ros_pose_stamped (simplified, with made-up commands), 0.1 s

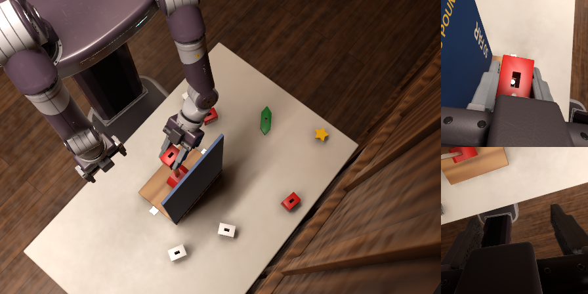R 360 -248 356, 0 0 -100, 0 -100 0, 94. L 448 -109 293, 12 -69 -72, -99 -13 -5, 40. Base. Camera 775 -249 1487, -21 21 -96, 69 72 1
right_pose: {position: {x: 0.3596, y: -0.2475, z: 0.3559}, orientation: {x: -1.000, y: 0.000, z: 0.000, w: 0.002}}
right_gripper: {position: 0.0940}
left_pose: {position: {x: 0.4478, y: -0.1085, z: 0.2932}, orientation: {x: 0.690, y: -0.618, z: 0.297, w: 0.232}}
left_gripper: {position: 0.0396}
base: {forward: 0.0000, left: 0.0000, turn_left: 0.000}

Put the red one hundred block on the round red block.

right_pose: {position: {x: 0.3591, y: -0.2476, z: 0.3560}, orientation: {x: -1.000, y: 0.000, z: 0.000, w: 0.002}}
left_pose: {position: {x: 0.4461, y: -0.1089, z: 0.2857}, orientation: {x: 0.690, y: -0.618, z: 0.296, w: 0.233}}
left_gripper: {position: 0.0328}
